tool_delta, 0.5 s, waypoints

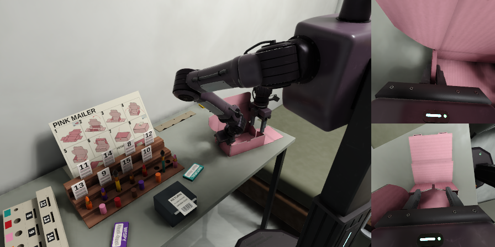R 352 751 1104, 0 100 0, 46 0 -89, 65. L 162 797 1040, -24 83 51, 90 0 44, 11. Base. Camera 1606, -1 55 84, 100 1 0

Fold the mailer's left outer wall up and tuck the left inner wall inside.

R501502510500500500501 L500500500498503502492 B500500499
